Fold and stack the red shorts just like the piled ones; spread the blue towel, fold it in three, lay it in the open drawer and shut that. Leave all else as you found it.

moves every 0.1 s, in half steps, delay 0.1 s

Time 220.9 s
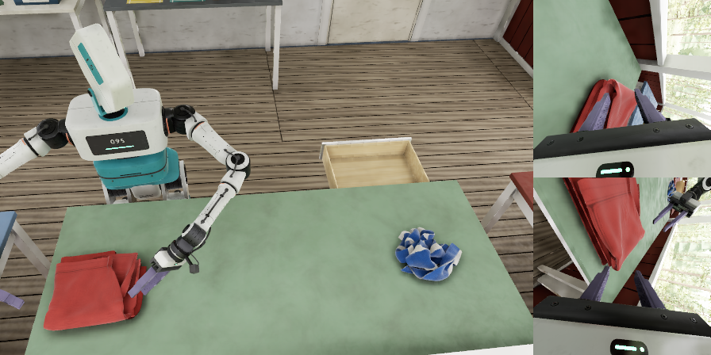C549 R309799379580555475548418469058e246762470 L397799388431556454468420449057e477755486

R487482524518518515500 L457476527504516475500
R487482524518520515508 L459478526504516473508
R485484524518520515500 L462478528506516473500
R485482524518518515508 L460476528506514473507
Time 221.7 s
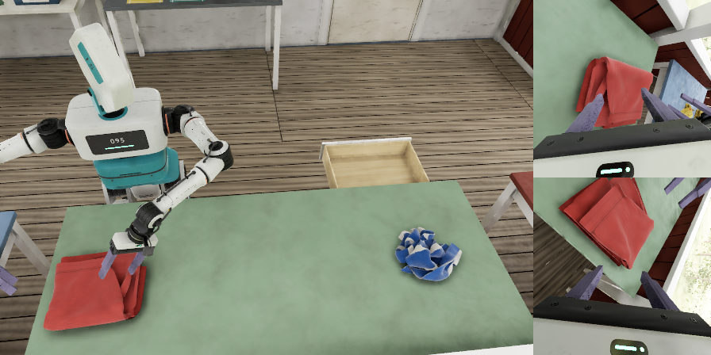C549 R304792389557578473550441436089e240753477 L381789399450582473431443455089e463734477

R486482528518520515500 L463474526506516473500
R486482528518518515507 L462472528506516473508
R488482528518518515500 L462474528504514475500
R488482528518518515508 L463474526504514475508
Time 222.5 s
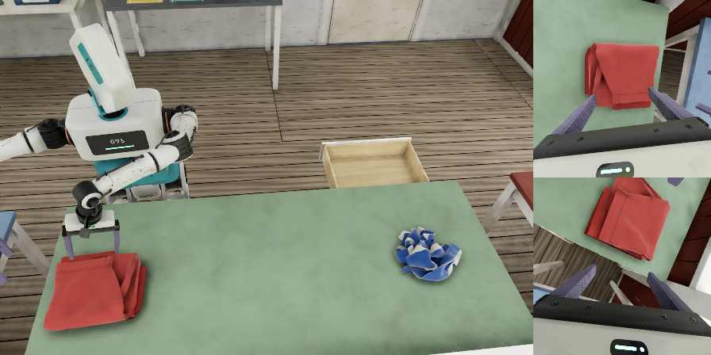C549 R297783402529595485535475410120e243745473 L363777412485598490405482473120e426718471

R492488517511512508500 L480484515502508486500e452500501
Re504490497 Le489518492
Le506528487
L502502498500500500500e504528487
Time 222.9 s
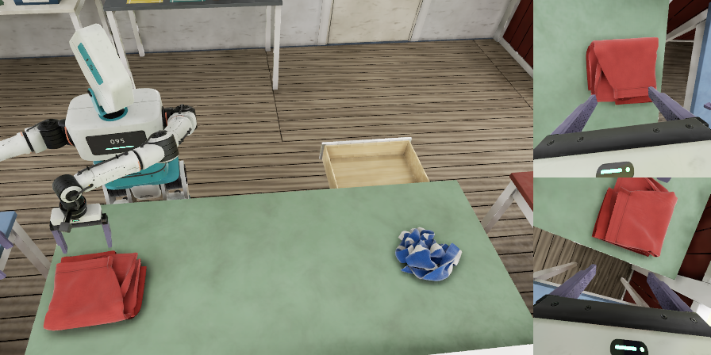C549 R296781405524596489531481407120e244744472 L360775414491599491403489477120e420719471

R495498507505504503508 L491494505501504494507e479516495
R491488520512512510500 L476482516504510483500
R491486522514512510500 L474480516503510481500
R496492511507506505500 L487490510
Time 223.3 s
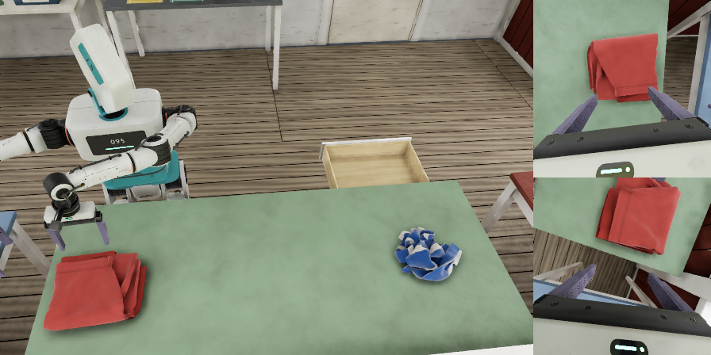C549 R294779408519598494526489404128e245742471 L357772416500600493402498482128e410722471

hold
hold
R500500500
hold
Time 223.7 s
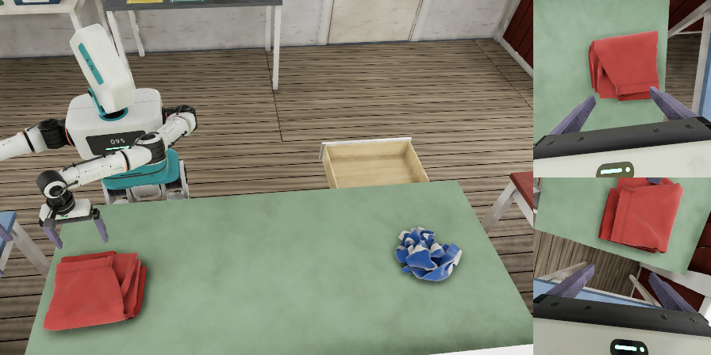C549 R294779408518598494525490404128e245742471 L357772416500600493402499482127e410721471

hold
hold
R494500503502506500500 L494512501500516500494
R489500508504510497500 L488524502502530498487
R487500508504510497500 L486528502502534498500
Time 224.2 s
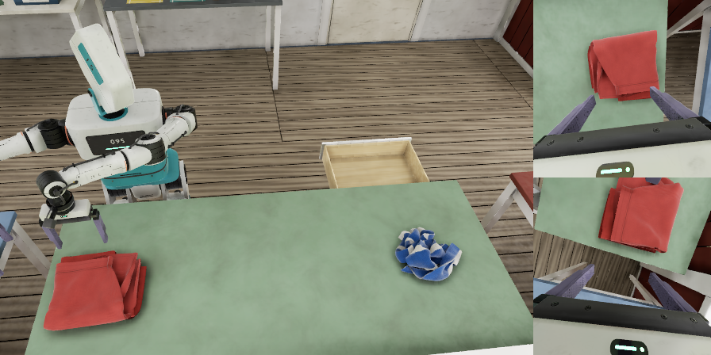C549 R294779408518598495522491403128e245742471 L356774416500600494401499490127e409723470

R487500508502510498500 L486528502502534500480e499526492
R489500510502512498500 L492518501500522500500e501522492
R489500508502510500500
R493500505502506500500
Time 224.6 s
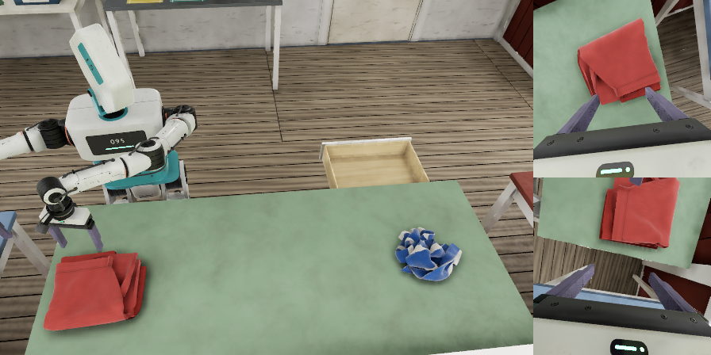C549 R291779410519598495514492401128e243742474 L353778417500600494400500510107e409727469

L502500500500500500500
hold
hold
R525516504500500502490 L517502508498514500503
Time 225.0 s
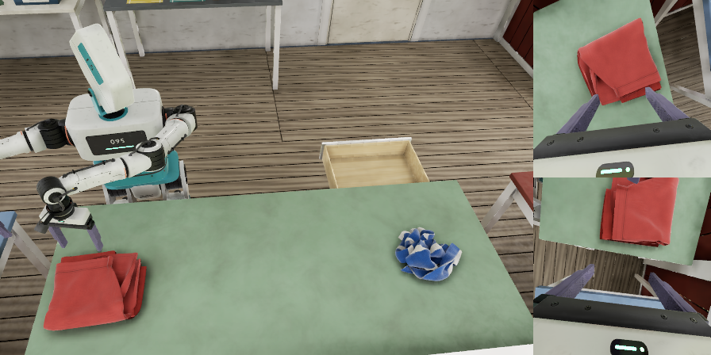C549 R290779411520598495512492401128e243742474 L354778417500600494400500510107e409727469

R548530507501500506480 L535504515496528501505
R558534510503498508500 L543504520496532501500
R556532510503498506477 L541504520496532501500
R556534510501500506500 L539504520496534501500
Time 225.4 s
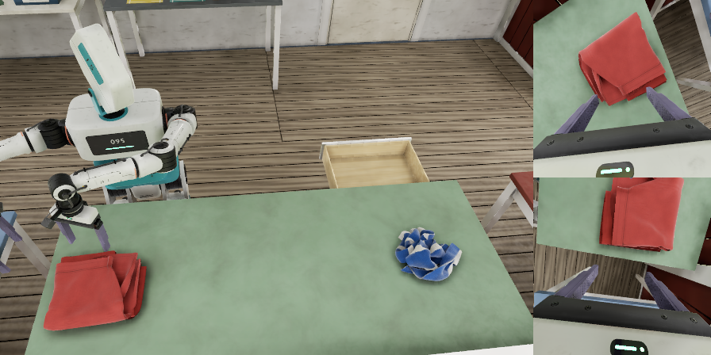C549 R300785412515599497513494401099e246744470 L361779420498600491404501529112e425727468

R556534508501500506490e521498477 L541504520496534499505e563500505
R556534508501500506500 L541504520496532499500e558498508
R556532510501498506489 L541504520496532501503
R556534510503498506500 L541502520496532501500
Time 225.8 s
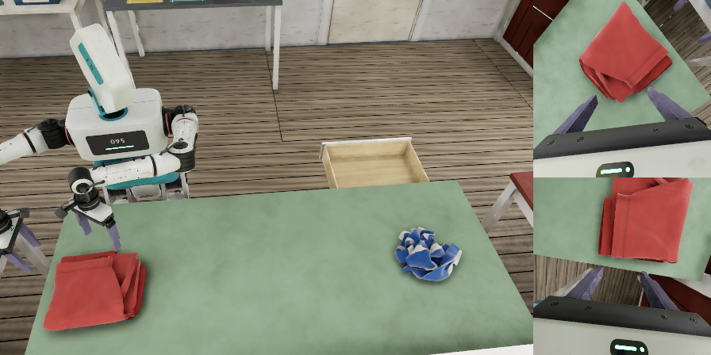C549 R313793414510599497513496401078e252744464 L370780425496599488415503553121e439727469

R556534510503500506490 L541504518496532501500
R554534510501500506500 L539504518496532499500
R556534510501500506490 L539504520496532499505
R556532508501500506500 L539504520496532501500
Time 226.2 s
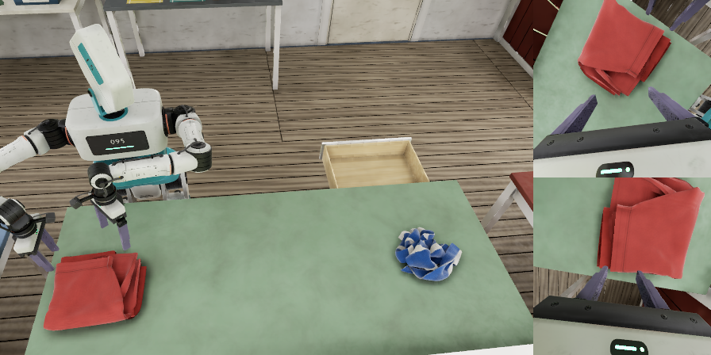C549 R325801417505600499514498401058e260746457 L379781429492599485431505572126e451730472

R556532508501498506489e544502471 L541504520496532501500
R556534508501498506500e545504473 L541504520496532499500
R552532508501500504500e547504475 L537504519498530498500
R531530507502500502500e526510486 L522504511500518500500
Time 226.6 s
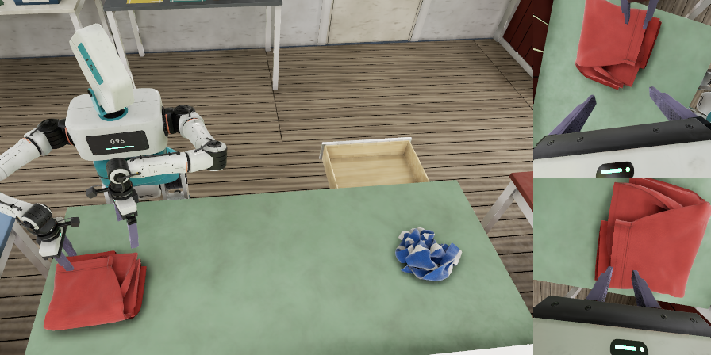C549 R337808419501600500515500401046e270746451 L388782433489598484451508587125e462733477

R508526501 L507500505500506500500
R498526500
R498528500 L500500500
R502526500
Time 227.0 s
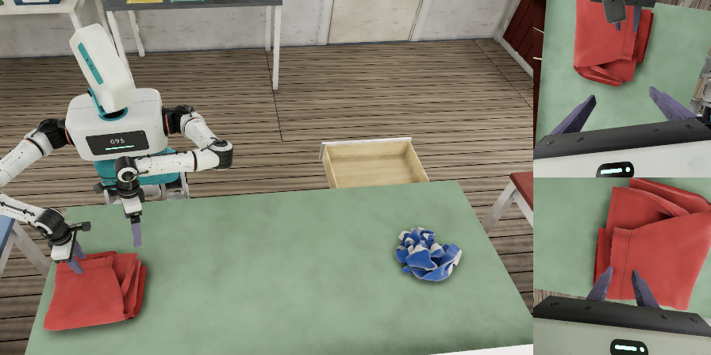C549 R340813419500600500515500401046e271749450 L389782435488598485456508589125e463733477

R500526500
R500526500
R500524500
R500518500
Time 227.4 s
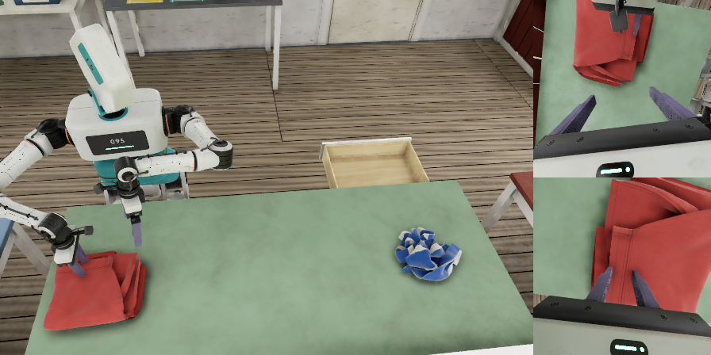C549 R340820419500600500515500401046e271752450 L390782434488598485455508589125e463733477

R500512500
R500510500
R500512500
R498514500
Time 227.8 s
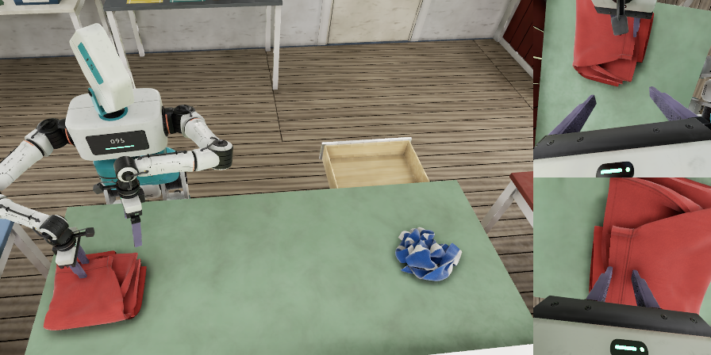C549 R340821419500600500515500401045e271753450 L390782435488598485455508589125e463733477

R498516500
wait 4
L499502496
hold
hold
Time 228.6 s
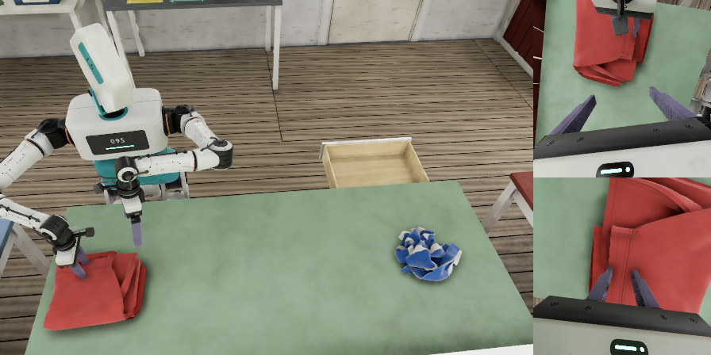C549 R340822419501600500515500401045e271753450 L390782434488598485455508589125e463733477

hold
R500510500
R500504502
R498504500
R498504500
hold
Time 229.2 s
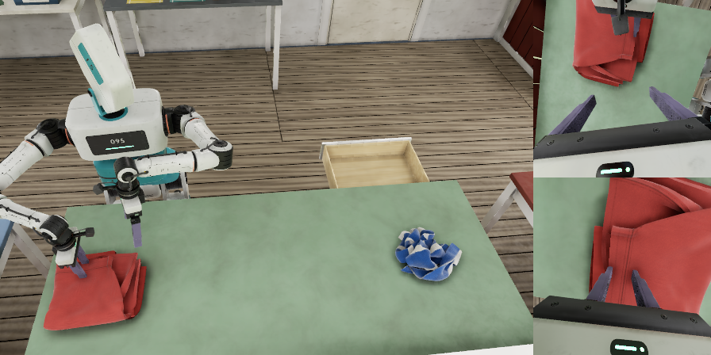C549 R340821419500600500515500401045e271753450 L390782434488598485455508589125e463733477

L500500498
R500506500500500500497
hold
hold
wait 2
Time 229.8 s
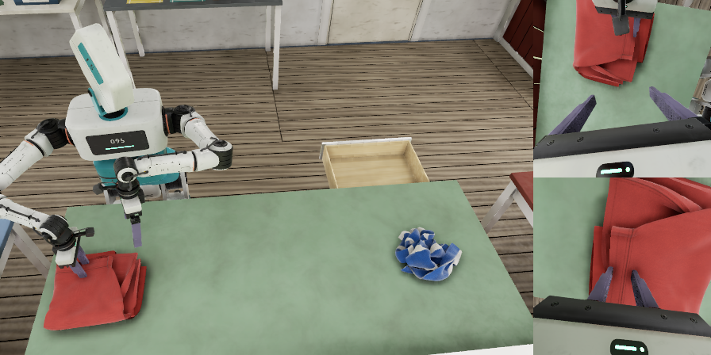C549 R340821419500600500515500401043e271753450 L390782434488598485455508589125e463733477

hold
R500504502500500502495
hold
R498506502502500500500
hold
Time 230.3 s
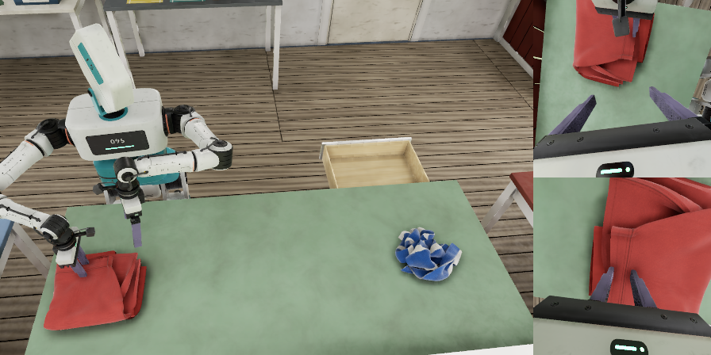C549 R340821419500600499515499401039e271753450 L390782434488598485455508589125e463733477

R500504500502500500496
hold
hold
R498506502500500500500
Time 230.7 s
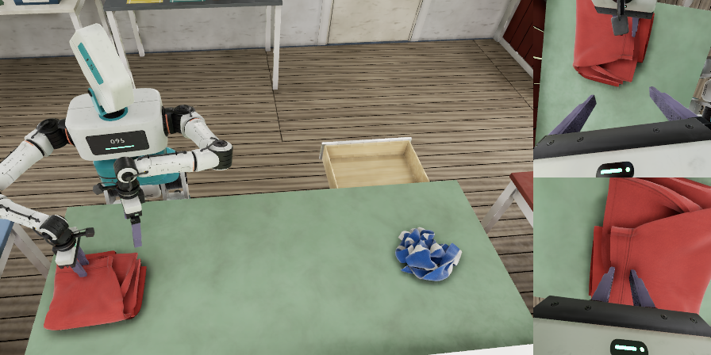C549 R340821419500600500515500401035e271753450 L390782434488598485455508589125e463733477

R498506502500500500495
hold
hold
hold
R500504500500500500495
